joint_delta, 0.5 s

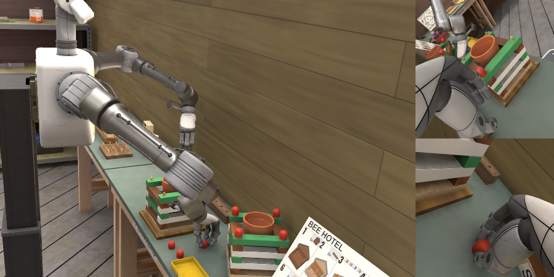R joints 46 55 -84 101 -158 33 -121, 504 -195 21, 0 0 -100, 87 50 0, 18, tips 16 33 134, 25 66 135, 6 68 135, -11 62 131. L joints 64 67 -76 107 117 -54 -66, 545 227 234, 0 0 -100, 26 97 0, 31, tips 15 -27 134, 25 -74 135, 7 -74 136, -12 -74 132. Torso joints 893. Camera -37 -1546 926, 34 88 -33, 94 -34 7

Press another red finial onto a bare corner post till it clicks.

R516518500529518515498485t501511497i499492498m500497499r500500500 Lt500501500r500501500
